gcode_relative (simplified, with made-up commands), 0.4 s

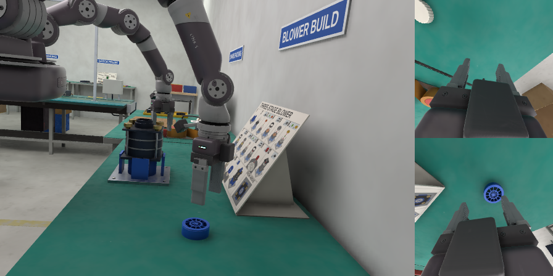R 452 -371 87, 0 0 -100, -71 -70 0, 77. L 517 380 96, 1 0 -100, -99 -12 -1, 62. Base. Camera 204 -969 326, 36 91 -18, 93 -35 9

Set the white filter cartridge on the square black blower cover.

T1 G91 G1 X2.0 Y2.8 Z0.1 A-0.1 B0.1 C0.0 S76.9
T2 G91 G1 X2.0 Y2.8 Z-2.4 A-0.1 B0.1 C0.0 S61.7
M100 (base) 50.3 60.8 -9.5
